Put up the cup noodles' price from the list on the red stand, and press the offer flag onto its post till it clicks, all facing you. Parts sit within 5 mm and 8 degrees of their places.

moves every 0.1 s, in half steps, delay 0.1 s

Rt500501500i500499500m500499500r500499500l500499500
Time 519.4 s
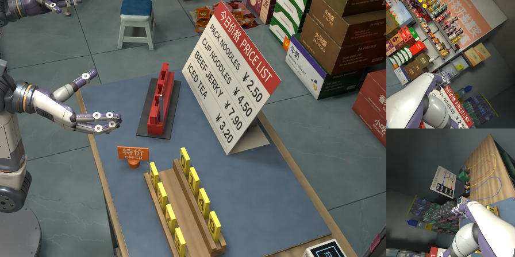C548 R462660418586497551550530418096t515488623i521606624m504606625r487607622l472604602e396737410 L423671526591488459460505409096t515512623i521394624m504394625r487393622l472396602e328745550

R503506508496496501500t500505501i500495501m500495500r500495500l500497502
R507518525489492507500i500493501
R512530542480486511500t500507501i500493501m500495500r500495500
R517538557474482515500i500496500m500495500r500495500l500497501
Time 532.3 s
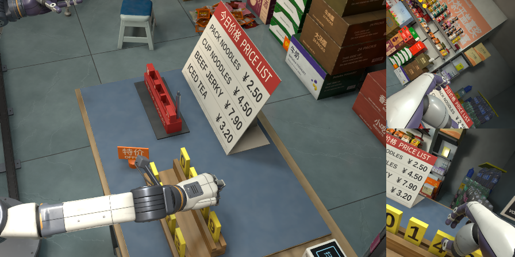C548 R520731407524589538587463533026t515526624i524567625m506568625r490540566l478539560e408696363 L423671526591488459460505409096t515512623i521394624m504394625r487393622l472396602e328745550

R500532500t500503500i500495500m500495500
R500524500t500503500i500495500m500495500
Rt500503500i500495500m500495500
Rt500503500i500495500m500495500
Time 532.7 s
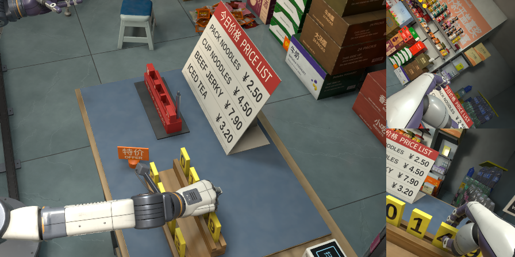C548 R520737407524589538587463533018t515529624i524562626m506562625r490540566l478539560e408699365 L423671526591488459460505409096t515512623i521394624m504394625r487393622l472396602e328745550

R500500500t499503500i500494500m500495500
R500500500t499498500i500494500m500495500
Ri500499499m500495500
Rm500495500
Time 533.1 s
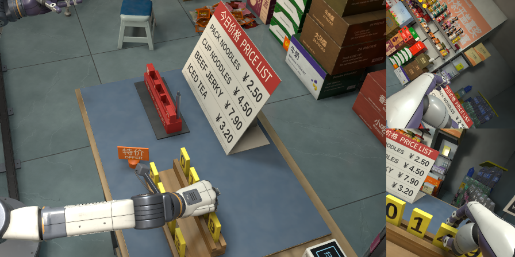C548 R520737407524589538587463533011t515529624i524555626m506555625r490540566l478539560e408699365 L423671526591488459460505409096t515512623i521394624m504394625r487393622l472396602e328745550

Rt501506499i499496499m500499499
R500498500t502515496i498491498m499497497r500501498l501500498
R500486500t502522493i498488496m499493495r500500497
R500470500t502522492m499491495r500500497l501500497
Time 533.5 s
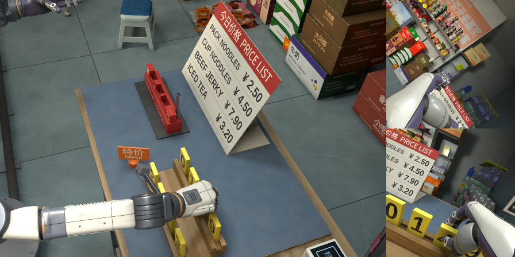C548 R520737407523589538587463533008t515531624i524554626m506554625r490540565l479539559e408699365 L423671526591488459460505409096t515512623i521394624m504394625r487393622l472396602e328745550

R500450502t502521493i497488495r500500497
R500442502r500500497l501500497
R500456500r500500497
R500482500m500492496r500500497l500500498
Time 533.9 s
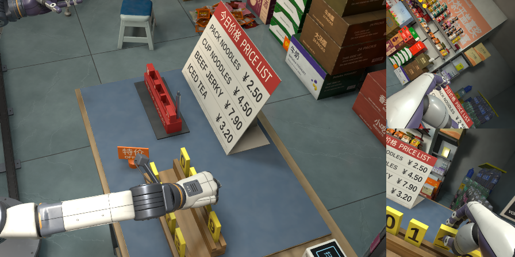C548 R520729407524589538587463533007t514531624i523553625m506553624r490540562l479539556e408696363 L423671526591488459460505409096t515512623i521394624m504394625r487393622l472396602e328745550

Rr500501497l500500498
hold
Rt504521493r500501498l500501498
R499480504
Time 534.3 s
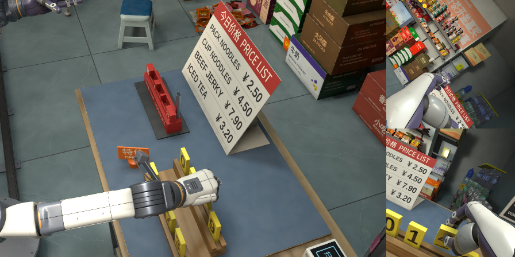C548 R520727407523589538587463533007t514531624i523553625m506553624r490540558l479539553e408695363 L423671526591488459460505409096t515512623i521394624m504394625r487393622l472396602e328745550

R496446512e503472490
R492418527500502502500r499501499l500501499
R486410543
R480414562499500504500
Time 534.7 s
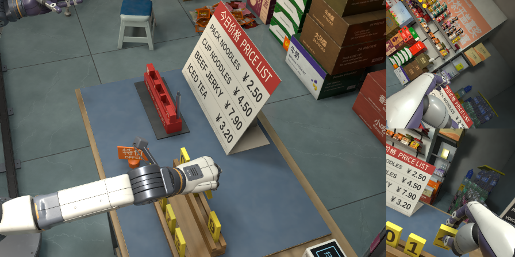C548 R519715411523590538587464532007t514531624i523553625m506553624r490541557l478541551e409690361 L423671526591488459460505409096t515512623i521394624m504394625r487393622l472396602e327745550

R478426574499500504500r500502499l500501500
R474444587499500504500
R471458597499502504500
R468470603499502504500
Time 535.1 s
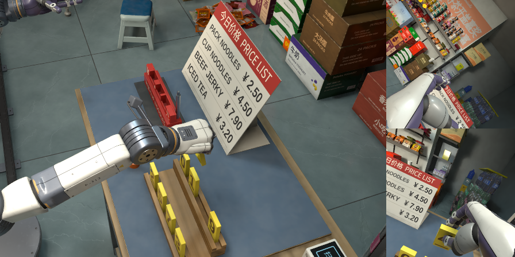C548 R514701427521590537588466532007t514531624i523553625m506553624r490543556l478542551e411685362 L423671526591488459460505409096t515512623i521394624m504394625r487393622l472396602e327745550

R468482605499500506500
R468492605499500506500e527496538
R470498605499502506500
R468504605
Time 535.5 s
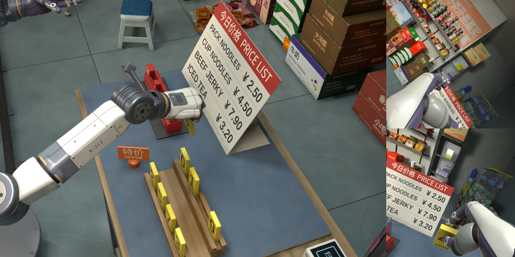C548 R507698448518591537590470531007t514531624i523553625m506553624r490543556l478542551e416685369 L423671526591488459460505409096t515512623i521394624m504394625r487393622l472396602e328745550

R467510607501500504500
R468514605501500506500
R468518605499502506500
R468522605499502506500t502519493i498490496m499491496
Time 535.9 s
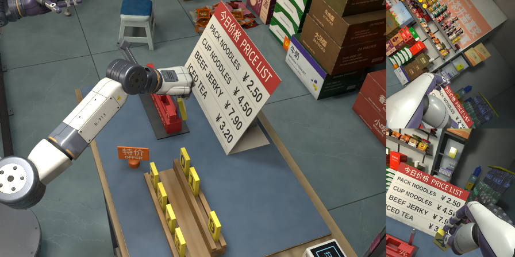C548 R501700469515592537591473531000t516540622i522548624m506549622r490543556l478542551e422687379 L423671526591488459460505409096t515512623i521394624m504394625r487393622l472396602e328745550

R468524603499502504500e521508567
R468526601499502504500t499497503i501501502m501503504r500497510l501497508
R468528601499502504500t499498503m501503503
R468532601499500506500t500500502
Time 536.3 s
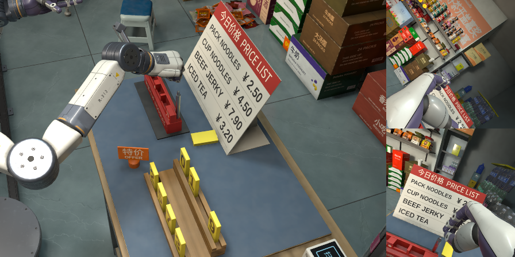C548 R494705490513592536593476529000t515539623i523550626m506549624r490541561l479539556e426689393 L423671526591488459460505409096t515512623i521394624m504394625r487393622l472396602e328745550

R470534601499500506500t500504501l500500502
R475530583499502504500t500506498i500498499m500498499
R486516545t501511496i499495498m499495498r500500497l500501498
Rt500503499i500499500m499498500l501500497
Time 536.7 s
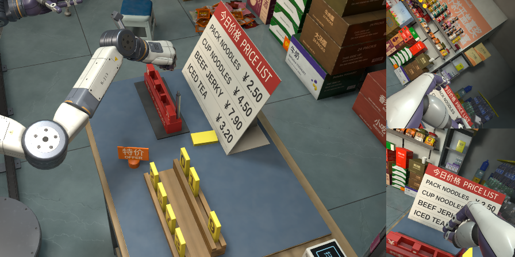C548 R489711509510593536594479529000t515540625i523548625m507550625r490540566l478539559e428692409 L423671526591488460460505409096t515512623i521394624m504394625r487393622l472396602e328745550

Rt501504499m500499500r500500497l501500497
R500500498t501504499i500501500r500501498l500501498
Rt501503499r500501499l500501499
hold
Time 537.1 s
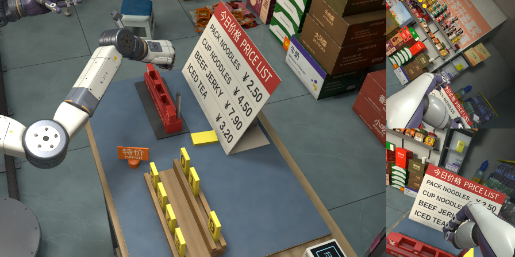C548 R489711509510593536594479528000t515540625i524549625m506550625r490541562l479540556e428693411 L423671526591488459460505409096t515512623i521394624m504394625r487393622l472396602e328745550

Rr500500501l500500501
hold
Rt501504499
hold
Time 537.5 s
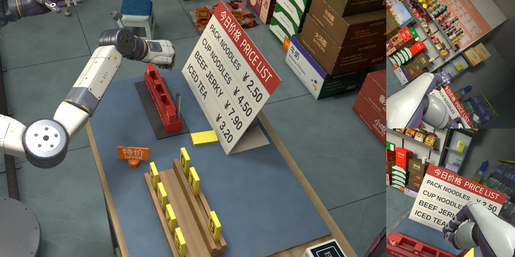C548 R489711509510593536594479529000t515539625i523547625m507549625r490541562l478540556e428693411 L423671526591488459460505409096t515512623i521394624m504394625r487393622l472396602e328745550

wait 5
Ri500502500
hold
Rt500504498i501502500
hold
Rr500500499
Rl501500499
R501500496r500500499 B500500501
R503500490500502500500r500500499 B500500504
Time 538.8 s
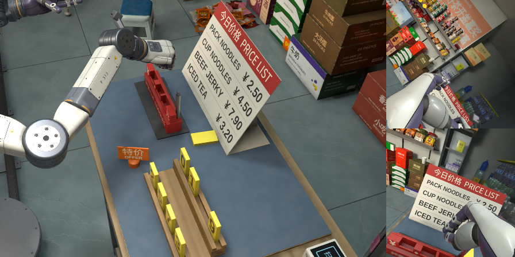C548 R489711509510593536594479529000t514539624i523547625m507549625r490541562l478540556e428693411 L423671526591488459460505409096t515512623i521394624m504394625r487393622l472396602e328745550

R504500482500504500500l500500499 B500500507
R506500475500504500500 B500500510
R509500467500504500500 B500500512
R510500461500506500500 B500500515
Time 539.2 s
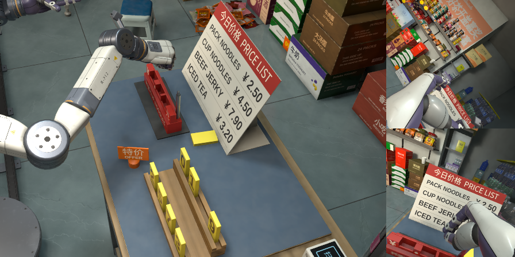C548 R489711509510593536594479528000t514539624i523547625m507549625r490541561l479540555e428693410 L421671529591488461462505408096t515512623i521394624m504394625r487393622l472396602e326745551

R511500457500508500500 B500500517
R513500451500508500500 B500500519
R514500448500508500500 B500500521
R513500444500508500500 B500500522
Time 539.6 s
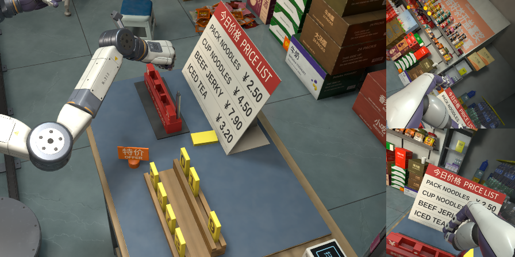C548 R489711509510593536594479528000t514539624i523547625m507549625r490541561l479540555e430694410 L418671533593488465466505406096t515512623i521394624m504394625r487393622l472396602e322745551

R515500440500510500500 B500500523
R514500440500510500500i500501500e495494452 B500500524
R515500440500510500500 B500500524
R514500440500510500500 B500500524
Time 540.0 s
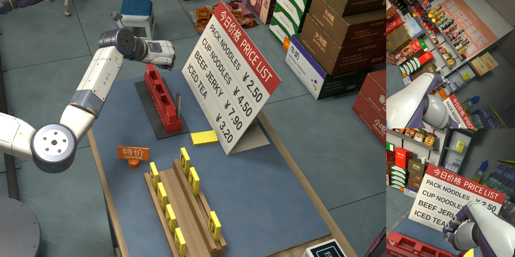C548 R489711509510593536594479528000t514539624i523547625m507549625r490541561l479540555e432694408 L412671541595488472473505404096t515512623i521394624m504394625r487393622l472396602e316745552

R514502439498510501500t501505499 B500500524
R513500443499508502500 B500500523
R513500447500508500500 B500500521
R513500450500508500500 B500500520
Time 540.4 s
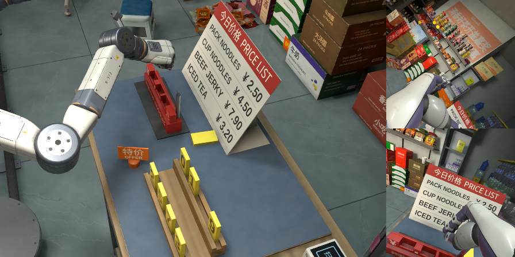C548 R489711509510593536594479528000t514539624i523547625m506549625r490541561l479540555e435693408 L407671547597488478479505402096t515512623i521394624m504394625r487393622l472396602e309745552

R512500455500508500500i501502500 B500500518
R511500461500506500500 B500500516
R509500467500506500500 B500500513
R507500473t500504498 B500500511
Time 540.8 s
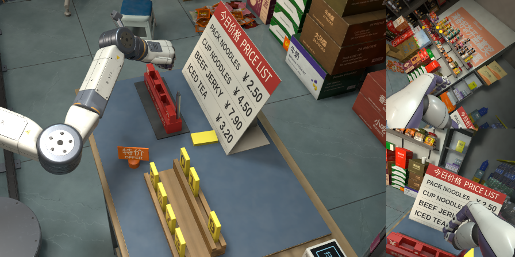C548 R489711509510593536594479528000t514539624i523547625m507549625r490541561l479540555e436693407 L402671553598488484484505401096t515512623i521394624m504394625r487393622l472396602e305745552

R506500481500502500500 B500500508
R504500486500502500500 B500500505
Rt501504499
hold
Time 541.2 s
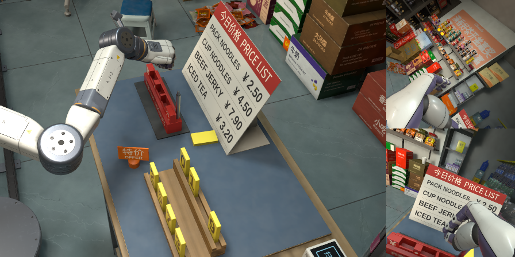C548 R489711509510593536593479529000t514539624i523547625m506549625r490541561l479540555e437693407 L400671555598488486486505401096t515512623i521394624m504394625r487393622l472396602e302745552

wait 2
R500500500i501505501
Rt500498501i502509503m499497497
Rt500485503i503527505m498490485
Rt498465503i496546502m499488467r500500502l500500501
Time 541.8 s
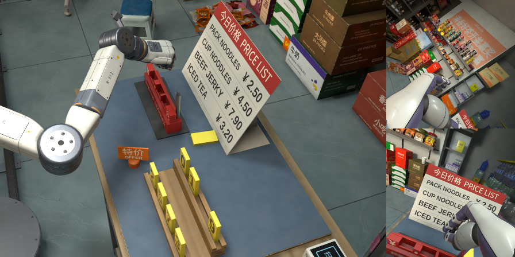C548 R489711509510593536594479528000t515538625i524553626m506547623r490541561l479540555e437693407 L400671555598488486486505401096t515512623i521394624m504394625r487393622l472396602e302745552

Rt498463500i493544497m500497458r500500504l500500502
Rt501467496m501505469r500499505
Rt502479496i494515496m501506486r500500502l500500502
Ri496510497m501503496r500500501
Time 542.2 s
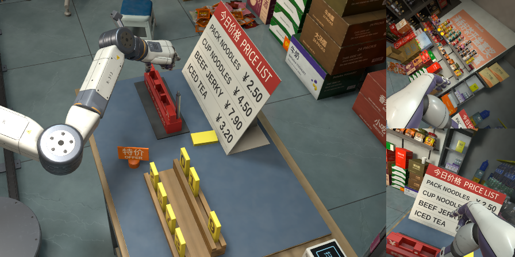C548 R489711509510593536594479528059t514495625i519597627m505542577r490540565l478540557e437693407 L400671555598488486486505401096t515512623i521394624m504394625r487393622l472396602e302745552

Rl500500502
Rt500503501i499496501m500500499l501499502
R504498495496494498500t500511501i499485501
R510496491492486499500t500515501i500485501
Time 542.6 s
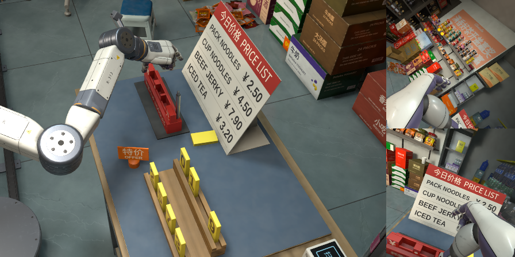C548 R489711509510593536593479529067t515490624i515601625m506543575r490540566l479539559e437693407 L400671555598488486486505401096t515512623i521394624m504394625r487393622l472396602e302745552

R520496485487478499500t500512500i500490500
R524496480484472497500t500504500
R525496478483468495500t500501500i500499500
R525496478481466494500t500507500i500494500m500500499r500500499l500500499
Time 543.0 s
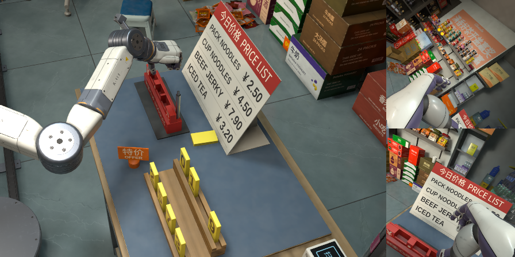C548 R492711505506596528587481546047t515503625i515587626m506543574r490540566l479539560e437690406 L400671555598488486486505401096t515512623i521394624m504394625r487393622l472396602e302745552

R524498480481466494500t500502500i500499500m500501500r499500500l499500500
R524500480482466492500t501510500i501491500m500500498r500500499l500500499
R522502479484466491500t500499500i500503500m500500501r500500501l500500501
R523502477483466488500m500500501
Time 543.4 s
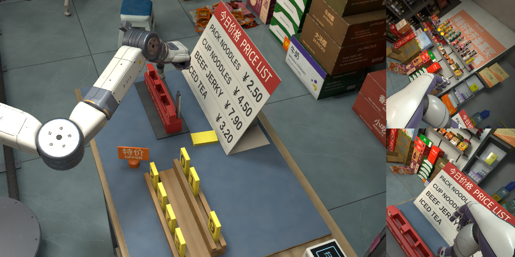C548 R497710501505598518575484565040t515508625i515583626m506544574r490540565l478539559e438687405 L400671555598488486486505401096t515512623i521394624m504394625r487393622l472396602e302745552

R524504476483468488500
R523506477483468488500
R523510477486466487500
R522512479487466485500
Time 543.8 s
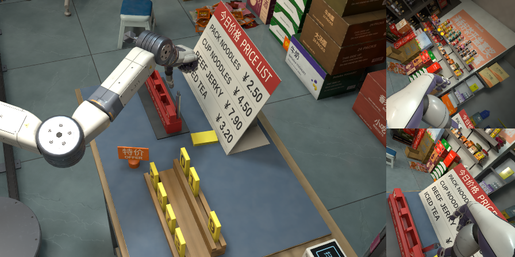C548 R502712495511599507554488584043t515507625i515587626m506544575r490540566l478539560e439685406 L400671555598488486486505401096t515512623i521394624m504394625r487393622l472396602e302745552

R523514477487468485500
R521516477489468484500
R521518477489466484500
R522524475490466483500
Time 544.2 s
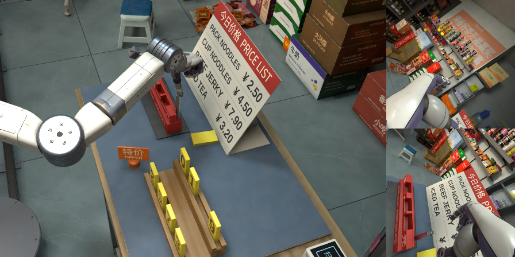C548 R507715491520598502531491595043t515507625i515587626m506544575r490540566l478539560e439685407 L400671555598488486486505401096t515512623i521394624m504394625r487393622l472396602e302745552

R521528477490466483500
R522534475493468482500
R522540475493468482500
R522548475495468482500
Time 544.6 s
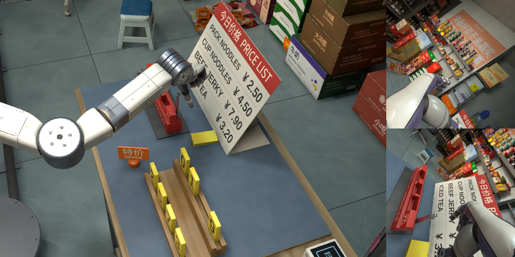C548 R511719486530595502510495599043t515507625i515587626m506544575r490540566l478539560e438687406 L400671555598488486486505401096t515512623i521394624m504394625r487393622l472396602e302745552

R522566475495466481500e493520497
R521582477497468481500
R516594479498474484500
R511596485499480488500
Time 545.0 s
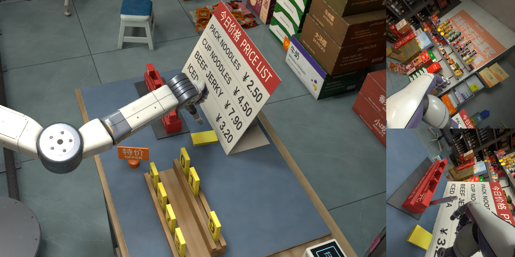C548 R516732481541591507487498599043t515507625i515587626m506544575r490540566l478539560e437691406 L400671555598488486486505401096t515512623i521394624m504394625r487393622l472396602e302745552

R508584492499488493500
R503564497
R500534500
R501514498
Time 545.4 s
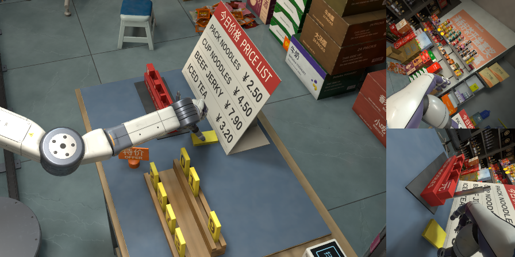C548 R518750479545589511477500597043t515507625i515587626m506544575r490540566l478539560e436698410 L400671555598488486486505401096t515512623i521394624m504394625r487393622l472396602e302745552

hold
R500500500
hold
R500506500500498500500t500504500i500497500
R501522503
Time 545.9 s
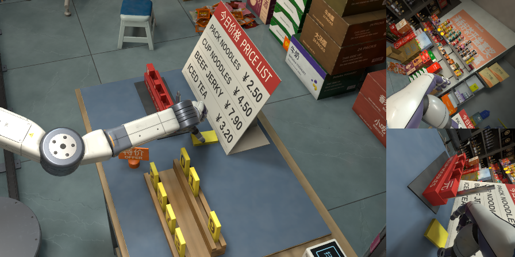C548 R518751479545588511477500597043t515507625i515587626m506544575r490540566l478539560e435699410 L400671555598488486486505401096t515512623i521394624m504394625r487393622l472396602e302745552

R501538503500498500500t500504500i500497500
R501542503t500504500i500496500
R500538500
R500528500t500503500i500496500
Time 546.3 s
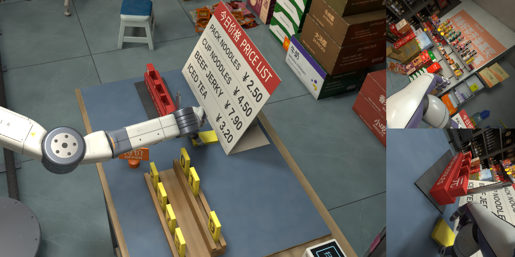C548 R518758480545588511476500597036t515512625i515582626m506544575r490540566l478539560e435701413 L400671555598488486486505401096t515512623i521394624m504394625r487393622l472396602e302745552

R500520500t500503500i500495500
R500510500t500503500i500495500
Rt500504500i500495500
Ri500494500
